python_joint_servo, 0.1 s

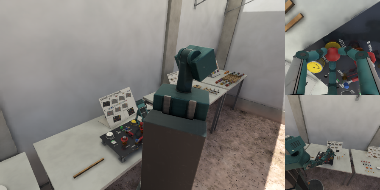R joints -44 38 79 -24 -85 -145, 498 348 101, 0 0 -100, -100 -9 0, 32, tips 0 -24 152, 21 12 151, -21 12 152. Torso joints 677. Base. Camera -569 -42 899, 85 32 -42, 36 -93 4
arm.servo_j([-0.776, 0.663, 1.381, -0.422, -1.476, -2.536])
arm.gripper.move(0.032)
arm.move_thumb(0.000, -0.024, 0.152)
arm.move_index(0.021, 0.012, 0.151)
arm.move_middle(-0.021, 0.012, 0.152)
torso.move(0.677)
base.move(0.000, 0.000, 0.000)

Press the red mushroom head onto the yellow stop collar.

arm.servo_j([-0.776, 0.665, 1.376, -0.423, -1.474, -2.535])
arm.gripper.move(0.029)
arm.move_thumb(0.000, -0.025, 0.152)
arm.move_index(0.022, 0.012, 0.151)
